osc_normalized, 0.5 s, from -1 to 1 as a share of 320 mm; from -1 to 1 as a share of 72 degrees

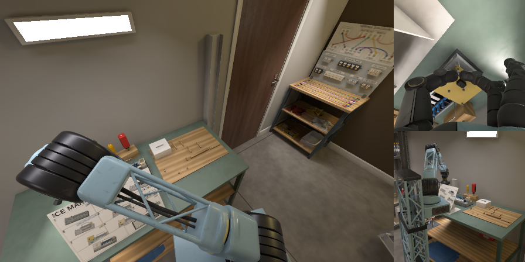R 510 687 107, 5 8 -100, 50 86 9, 1, tips 0 -14 158, 30 105 171, 0 10 161, -30 105 171. Base. Camera 20 185 928, 71 -17 -69, -24 -97 0

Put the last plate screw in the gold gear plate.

[0.001, -0.002, -0.012, 0.023, -0.002, -0.004, 1.00, 0.000, 0.000, 0.000, 0.000, 0.000, 0.000, 0.000, 0.000, 0.000, 0.000, 0.000, 0.000, 0.000, 0.000, 0.000]
